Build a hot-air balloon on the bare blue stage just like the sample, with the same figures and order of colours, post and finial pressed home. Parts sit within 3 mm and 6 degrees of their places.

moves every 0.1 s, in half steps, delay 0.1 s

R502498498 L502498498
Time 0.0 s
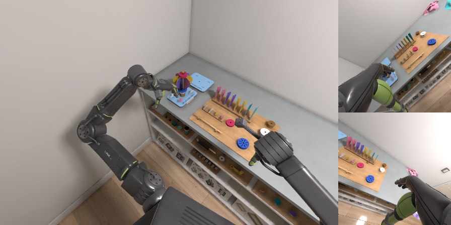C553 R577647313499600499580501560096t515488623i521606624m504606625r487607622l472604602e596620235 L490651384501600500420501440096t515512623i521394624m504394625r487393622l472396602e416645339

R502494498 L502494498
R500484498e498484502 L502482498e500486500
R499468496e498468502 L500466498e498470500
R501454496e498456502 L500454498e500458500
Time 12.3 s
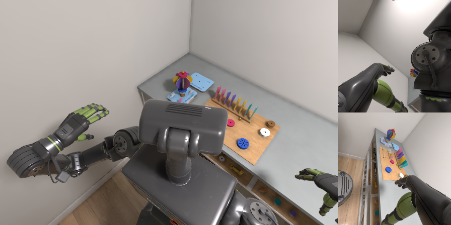C553 R613664290500600500479500598096t515488623i521606624m504606625r487607622l472604602e590618200 L428627336526571566446567449096t515512623i521394624m504394625r487393622l472396602e389678320

B547554573
B546553572
B545552571
B543550569
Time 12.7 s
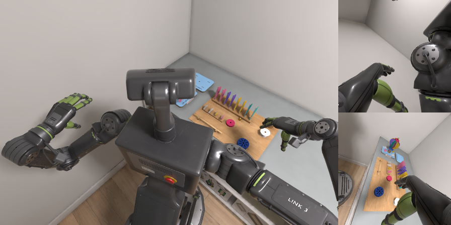C553 R600664345500600500459500591096t515488623i521606624m504606625r487607622l472604602e597618251 L409627349511571570458567439096t515512623i521394624m504394625r487393622l472396602e375678324

B542547565
B539544560
B536540554
B532535548
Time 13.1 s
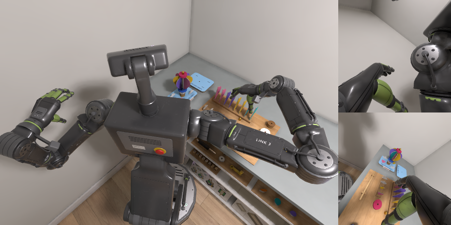C553 R579664390500600500442500581096t515488623i521606624m504606625r487607622l472604602e594618298 L390627357497571571471567432096t515512623i521394624m504394625r487393622l472396602e362677326

B527530542
B522525535
B518519527
B513512518
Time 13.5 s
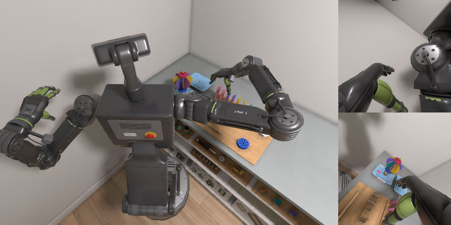C553 R559664417500600500431500573096t515488623i521606624m504606625r487607622l472604602e586618327 L376627360488571570480567428096t515512623i521394624m504394625r487393622l472396602e353677325

B507506509
hold
hold
hold
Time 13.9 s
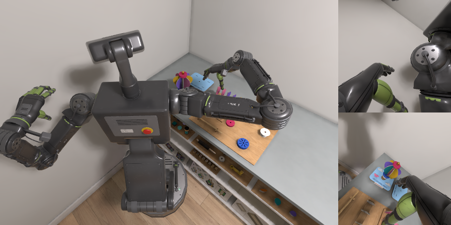C553 R554664424500600500429500570096t515488623i521606624m504606625r487607622l472604602e584618335 L373627360486571569483567428096t515512623i521394624m504394625r487393622l472396602e351677325

hold
hold
hold
hold
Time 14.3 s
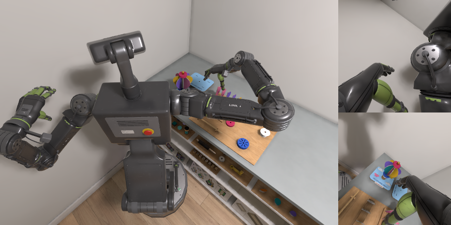C553 R554664424500600500429500570096t515488623i521606624m504606625r487607622l472604602e584618336 L374627360486571569483567428096t515512623i521394624m504394625r487393622l472396602e351677325

hold
hold
hold
Ri501500500r500492501l500499501
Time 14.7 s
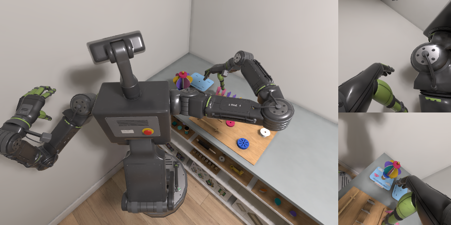C553 R554664424500600500429500570096t515488623i521606624m504606625r487607622l472604602e584618335 L374627360486571569483567428096t515512623i521394624m504394625r487393622l472396602e351677325

Ri502500500m501500500r500462496l502480507
Ri502500500m502500500r502438471l505448498
Rr502448450l507438471
Rr503476452l505460452
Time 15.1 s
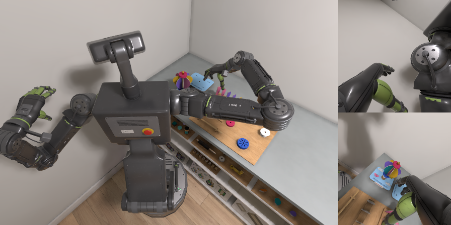C553 R554664424500600500429500570096t515488623i523605624m505606625r487565615l474578609e584618336 L374627360486571569483567428096t515512623i521394624m504394625r487393622l472396602e351677325

Rr501496474
hold
Rr500500498l501500498
R496512503t500511501i500485501m500488500r500500499l500501498
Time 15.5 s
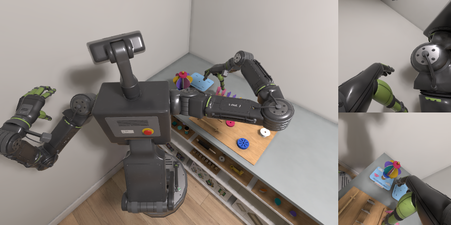C553 R554664424500600500429500570096t515488623i523606624m506606625r490540567l478538562e584618336 L374627360486571569483567428096t515512623i521394624m504394625r487393622l472396602e351677325

R492532503t500512501l500501498
R488556504500498500500t500514501i501488500m500488500
R487578506500496500500t500512500i501489500m500488500
R485590506t500512500i500488500m500488500
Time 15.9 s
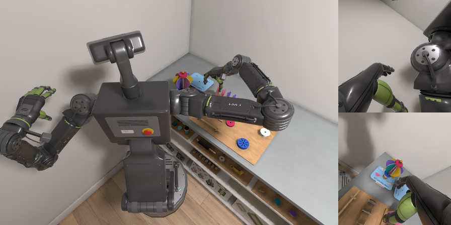C553 R553671424500600500429500570077t515500624i523590625m506594625r490540566l478539560e584619336 L374627360486571569483567428096t515512623i521394624m504394625r487393622l472396602e351677325

R487592506500498500500t500512500i500488500m500488500
R490582503t500511500i500488500m500488500
R494564501t500510500i500488500m500488500
R498540502t500509500i500487500m500488500
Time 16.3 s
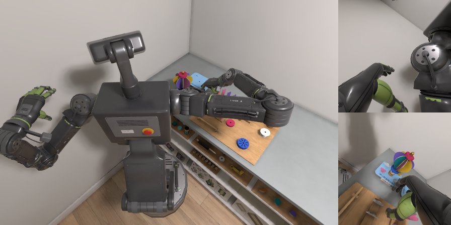C553 R550690424500600500427500569047t515515625i524575626m506579625r490540566l478539560e587620341 L374627360486571569483567428096t515512623i521394624m504394625r487393622l472396602e351677325

R498516502t500510500i500494500m500488500
Rt500510500i500494500m500495500
Rt500509500i500496500m500494500
R500498502t500505500
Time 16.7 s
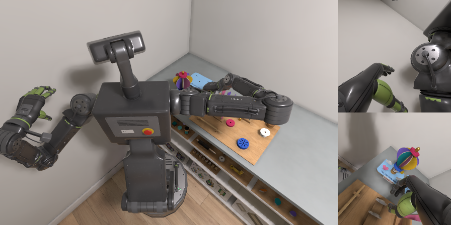C553 R550696424500600500427500569023t515527625i524564626m506565626r490540566l478539560e588620343 L374627360486571569483567428096t515512623i521394624m504394625r487393622l472396602e351677325

Rt500502499i500497499m500498499
Rt501509497i499495498m500495498r500500498l501500498
R498510500t500501500i500501500m501499500r500500499l501500500
R495528497498500500500i500502501r500500501
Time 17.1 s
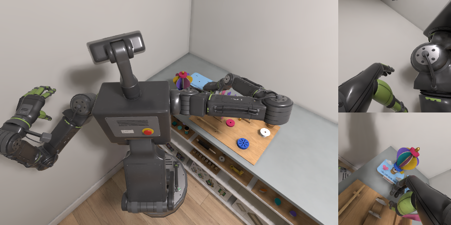C553 R550695424500600500427500569011t516534624i524559625m506561625r490540566l479539559e587620343 L374627360486571569483567428096t515512623i521394624m504394625r487393622l472396602e351677325

R494546497496500499500m500502501r500500501l500500501
R496556499
R498554500
R498544502
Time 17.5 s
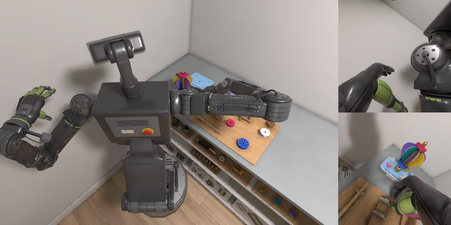C553 R549704423501600499427501569013t515533624i524561626m506561625r490540566l479539560e589621347 L374627360486571569483567428096t515512623i521394624m504394625r487393622l472396602e351677325

R500530502
hold
hold
R498498502
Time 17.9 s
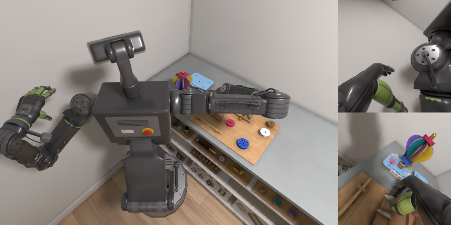C553 R549711423501600498428501569013t515533624i524561626m506561625r490540566l479539560e590623350 L374627360486571569483567428096t515512623i521394624m504394625r487393622l472396602e351677325

hold
hold
Rt500505500i500494500m500495500
hold
Rt500505500i500493500m500495500
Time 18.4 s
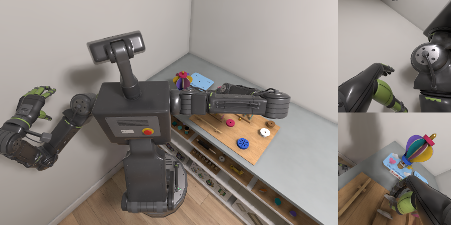C553 R549711423501600499427501569008t515535625i524558626m506559626r490540566l479539560e590623350 L374627360486571569483567428096t515512623i521394624m504394625r487393622l472396602e351677325

Rt500505500i500494500m500495500
Rt500505500m500495500
Rt500502499m500499499
Rt500503498i499497498r500500498l500500498
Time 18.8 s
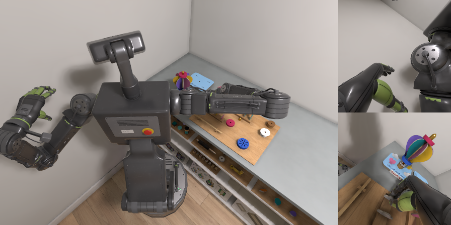C553 R549711423501600499427501569000t515538625i524553627m506554626r490540566l479539560e590623350 L374627360486571569483567428096t515512623i521394624m504394625r487393622l472396602e351677325

hold
R498490500r500500497l500500498
R498470500l500500498
R499450506500504500500
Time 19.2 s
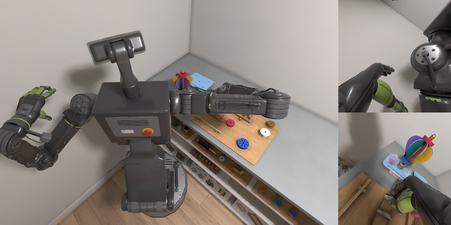C553 R549710423501600499427501569001t515538624i524553626m506554625r490540563l478539558e590623350 L374627360486571569483567428096t515512623i521394624m504394625r487393622l472396602e351677325

R498436516500508500500
R496446533500516500500
R495470553500528502500
R493490566498536502500
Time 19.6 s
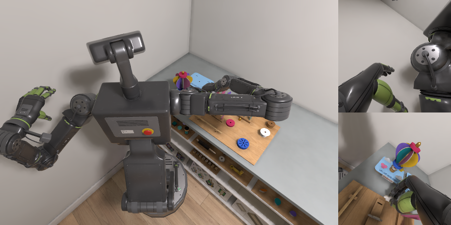C553 R549699428501600499434501575000t515538624i524553625m506555625r490540563l478539557e589620347 L374627360486571569483567428096t515512623i521394624m504394625r487393622l472396602e351677325

R493494570500536500500
R493494570500536500500
R493492568500538502500
R493492568502538502500t501503500m500498499r500501500
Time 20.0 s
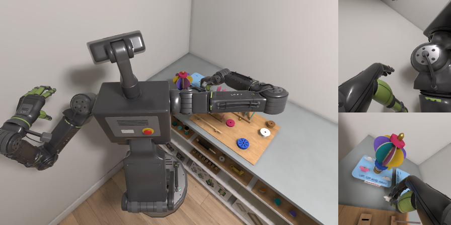C553 R547698442500600498457502590000t515538624i524553625m506555625r490540563l478539557e592625357 L374627360486571569483567428096t515512623i521394624m504394625r487393622l472396602e351677325

R493492568502538500500
R493494568502538500500
R493494570500538500500
R493494570500538500500
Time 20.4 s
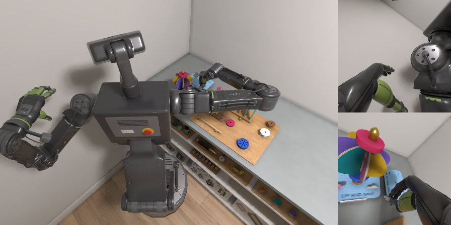C553 R546696457499600499484501599000t515538625i524553625m506555625r490541563l478539557e594635369 L374627360486571569483567428096t515512623i521394624m504394625r487393622l472396602e351677325

R493494568500538500500
R493494566500536500500
R493494568502536500500e478540576
R493494568502538498500e474532578
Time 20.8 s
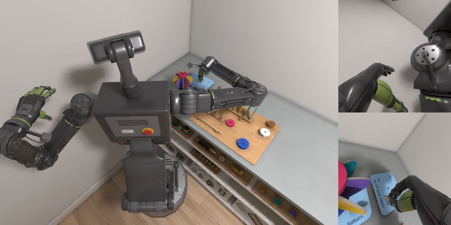C553 R544695471499600499511501599000t515538625i524553625m506555625r490541563l478539557e591646385 L374627360486571569483567428096t515512623i521394624m504394625r487393622l472396602e351677325

R493494568500538498500
R493494568500536500500
R493494568500536500500
R493494568500536500500
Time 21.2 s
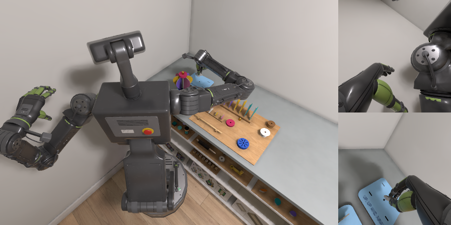C553 R543694486499600500538500592000t515538625i524553625m506555625r490541563l478539557e584653402 L374627360486571569483567428096t515512623i521394624m504394625r487393622l472396602e351677325

R493496566500536500500
R494506561500534498500
R496526557500530498500
R497542541502522500500
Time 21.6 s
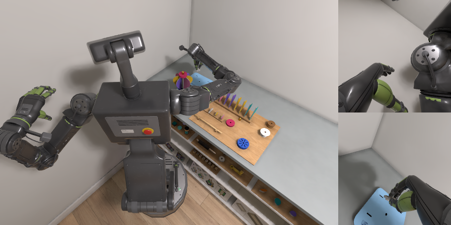C553 R542695499500600499561501579000t515538625i524553625m506555625r490541563l478539556e573657417 L373627360486571569483567428096t515512623i521394624m504394625r487393622l472396602e351677325

R499552520502512500500
R501542504
R500520500
hold
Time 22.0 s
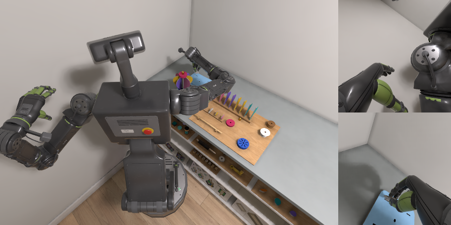C553 R541704503500600500567500574000t515538625i524553625m506555625r490541563l478539556e568661421 L373627360486571569483567428096t515512623i521394624m504394625r487393622l472396602e351678325

hold
hold
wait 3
R502498498
hold
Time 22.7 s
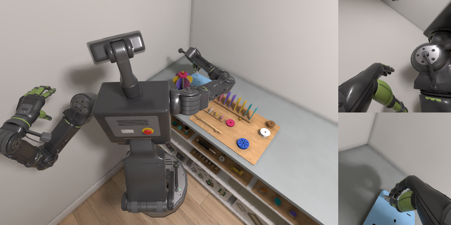C553 R541704503500600500567500574000t515538625i524553625m506555625r490541563l478539556e568662421 L373627360486571569483567428096t515512623i521394624m504394625r487393622l472396602e351677325

hold
hold
R505508503496506499500
R507518505494512497500
R509522505494514497500
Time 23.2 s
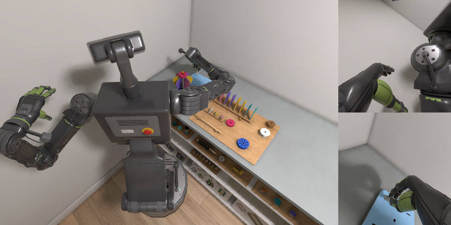C553 R542705503500600499568501573000t515538625i524553625m506555625r490541563l478539556e568662422 L374627360486571569483567428096t515512623i521394624m504394625r487393622l472396602e351677325

R507520505494512499500
R505512503
R500502502498502500500
hold
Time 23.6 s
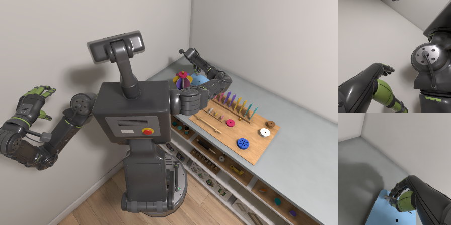C553 R543709504501600495574503567000t515538625i524553625m506555625r490541563l478539556e564663424 L373627360486571569483567428096t515512623i521394624m504394625r487393622l472396602e351677325

hold
hold
R500500500
R500502502500502498500
hold
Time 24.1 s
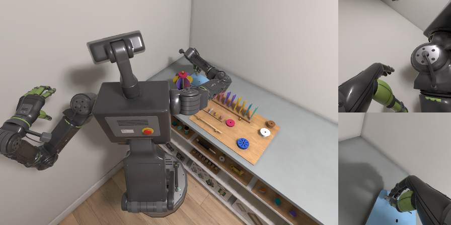C553 R543709504501600494574503567000t515538625i524553625m506555625r490541563l478539556e564663424 L373627360486571569483567428096t515512623i521394624m504394625r487393622l472396602e351677325

R500502500500500500500
R502504500
R502508500
hold
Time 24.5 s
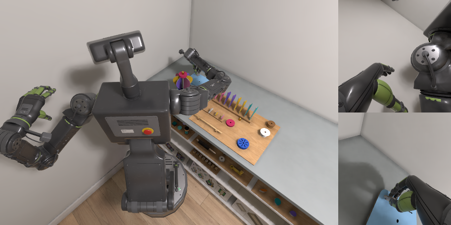C553 R543710504502600494575503567000t515538625i524553625m506555625r490541563l478539556e564663424 L373627360486571569483567428096t515512623i521394624m504394625r487393622l472396602e351677325

hold
hold
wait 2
R500502500
R500506500498500498500
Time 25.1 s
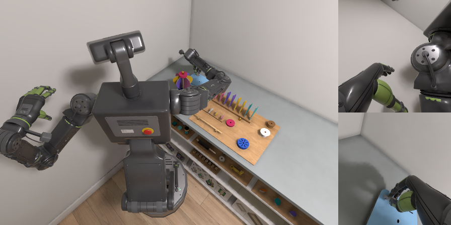C553 R543711504502600494575503567000t515538625i524553625m506555625r490541563l478539557e564664424 L373627360486571569483567428096t515512623i521394624m504394625r487393622l472396602e351677325

R500508500
R500506502498500498500
R500504500500500498500
R500500500
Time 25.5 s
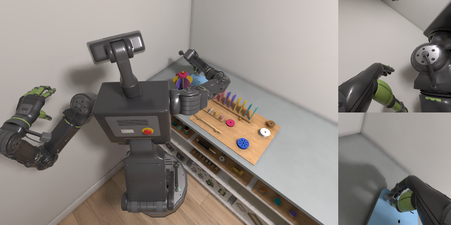C553 R543712504503600493575503567000t515538625i524553625m506555625r490541563l478539557e563664425 L373627360486571569483567428096t515512623i521394624m504394625r487393622l472396602e351677325

hold
hold
R500500500t500502500i500499500m500499500
Rt499500500i500500501m500499500
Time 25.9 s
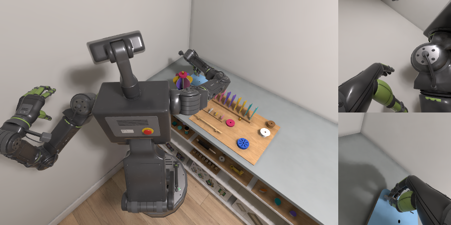C553 R543712504503600493575502566000t515538625i524553625m506555625r490541563l478539556e563664425 L373627360486571569483567428096t515512623i521394624m504394625r487393622l472396602e351677325

Rt500498500i500502500m500502500
Rt500496500i500504500m500505500
Rt500494499i500510500m500507500r500500501l500500501
Rt500496499i500507499m500504500r500500502l500500502
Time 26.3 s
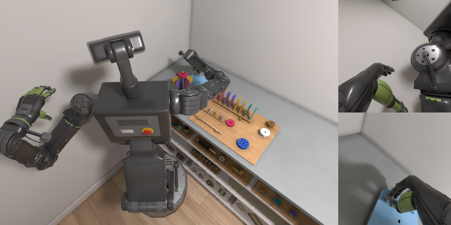C553 R543712504503600493575502566007t515535625i524556626m506558625r490541563l478539557e563664425 L373627360486571569483567428096t515512623i521394624m504394625r487393622l472396602e351678325

Ri500503499
Rr500500502l501500502
hold
Rr500499501
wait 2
R500472502e503482506
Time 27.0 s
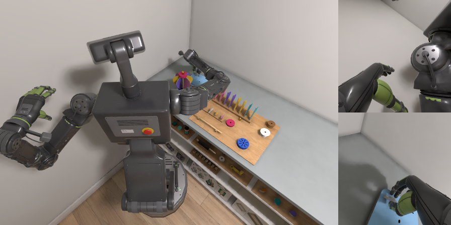C553 R543712504503600493575502567013t515532624i524561625m506561625r490540566l479539559e563664425 L373627360486571569483567428096t515512623i521394624m504394625r487393622l472396602e351677325

R498446500500498500500
R500432486500490500500
R503438465500480500500
R509450446500472500500
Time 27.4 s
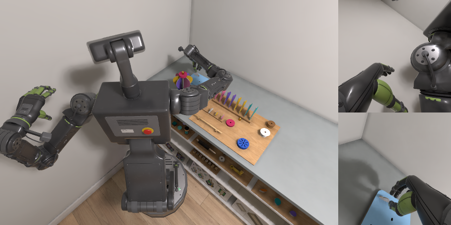C553 R543701502504600493571502570013t515532624i524561625m506561625r490540566l479539559e565660425 L373627360486571569483567428096t515512623i521394624m504394625r487393622l472396602e351677325

R511468434500466502500
R511478430500462502500
R511482430500462502500
R511482432500462502500
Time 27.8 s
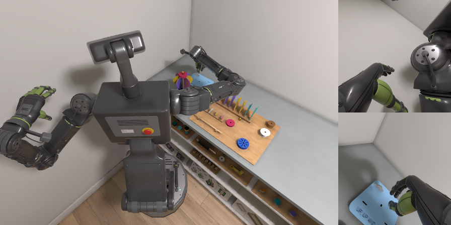C553 R545694488505600495551502586013t515532624i524561625m506561625r490540566l479539559e577656412 L374627360486571569483567428096t515512623i521394624m504394625r487393622l472396602e351678325

R509484432500462502500e549462417
R509488430500464500500
R511492430500464502500
R511496430500462502500
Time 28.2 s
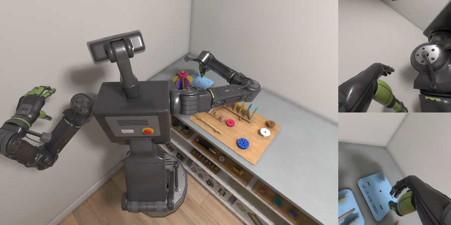C553 R548691473505600498525501597013t515532624i524561625m506561625r490540566l479539559e588649395 L374627360486571569483567428096t515512623i521394624m504394625r487393622l472396602e351677325

R511498430500462502500
R509500430500464502500
R511502432500464502500
R511502432498462502500
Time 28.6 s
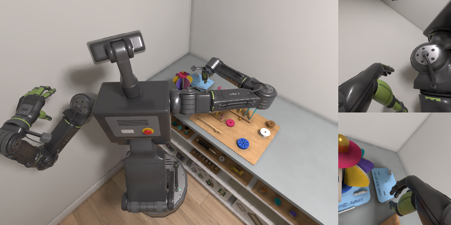C553 R550691458504600500498500600013t515532624i524561625m506561625r490540566l479539559e593638374 L374627360486571569483567428096t515512623i521394624m504394625r487393622l472396602e351677325

R511504432498462502500
R511506432498462502500e484448424
R509510432498464502500
R509512434500464502500
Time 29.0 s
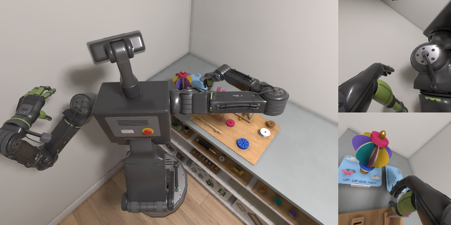C553 R553692442503600500469501595013t515532624i524561625m506561625r490540566l479539559e592625356 L374627360486571569483567428096t515512623i521394624m504394625r487393622l472396602e351677325

R511516434500462502500
R511518434498462500500
R511518436498462500500
R511522436498462502500
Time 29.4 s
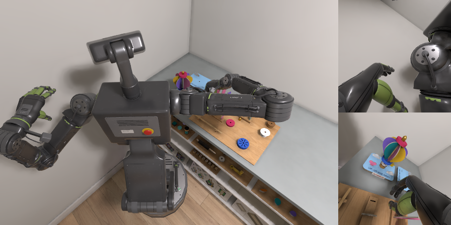C553 R555695427502600500445501584013t515532624i524561625m506561625r490540566l479539559e587617344 L374627360486571569483567428096t515512623i521394624m504394625r487393622l472396602e351677325

R510530438498464502500
R504546457500474502500
R502558482500486500500
R501556496
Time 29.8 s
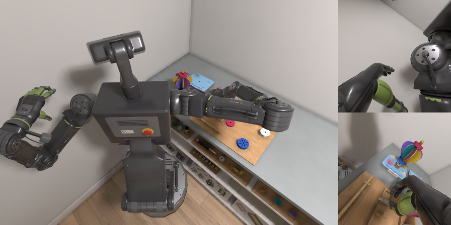C553 R557704416500600501428499570013t515532624i524561625m506561625r490540566l479539559e585620336 L374627360486571569483567428096t515512623i521394624m504394625r487393622l472396602e351677325

R500544500
R498522502
hold
hold
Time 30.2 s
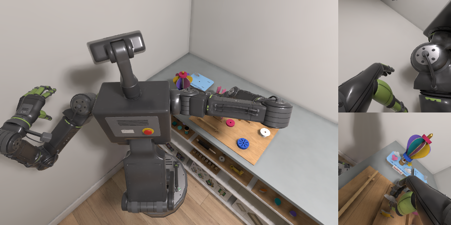C553 R557711416500600500427500569013t515532624i524561625m506561625r490540566l479539559e587622340 L374627360486571569483567428096t515512623i521394624m504394625r487393622l472396602e351677325

hold
hold
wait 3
R499500504
hold
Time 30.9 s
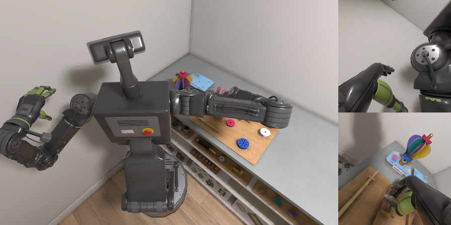C553 R557711416500600500427500569013t515532624i524561625m506561625r490540566l479539559e587622340 L374627360486571569483567428096t515512623i521394624m504394625r487393622l472396602e351677325

hold
R498498502
hold
Rt500504500i500496500m500496500
hold
Ri499496500m500495500
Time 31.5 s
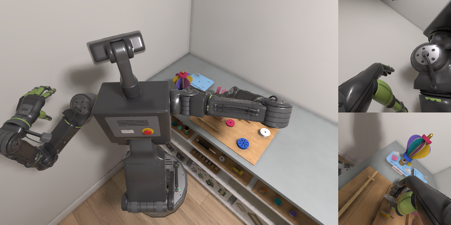C553 R557711416500600500427500569012t515533624i524560625m506560625r490540566l479539559e587622340 L374627360486571569483567428096t515512623i521394624m504394625r487393622l472396602e351677325

Rt500503500i499495500m500495500
Rt500503500m500495500
Rt500503500i500495500m500495500
R498496502t500500499i500499500m500499500
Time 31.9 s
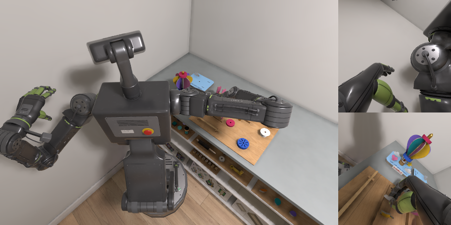C553 R557711416500600500427500569002t515537624i523554625m506554625r490540566l479539559e587622340 L374627360486571569483567428096t515512623i521394624m504394625r487393622l472396602e351677325

R498480502t500502499m500500499r500500499l500500499
R498460502r500501498l500500498
R499442508500494500500t500504499i500499499m500498499
R498438518500486500500t500503500r500501498
